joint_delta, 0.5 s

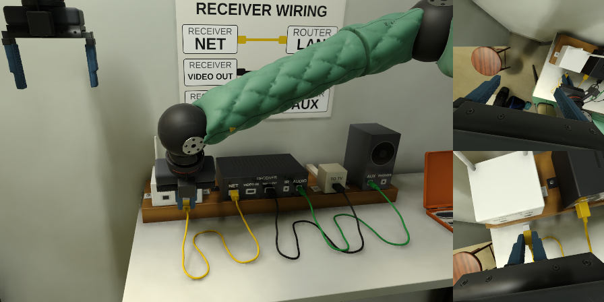R joints 114 -1 -106 102 -95 76 -72, 646 278 873, 42 -3 -91, -6 -100 0, 15. L joints 146 63 -126 100 115 -101 31, 684 496 1130, 0 0 -100, 0 -100 0, 110. Torso joints 469. Camera 62 329 1213, 91 -21 -36, -23 -97 1

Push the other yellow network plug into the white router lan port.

R499503499499499499497485 L500499500500500500500500
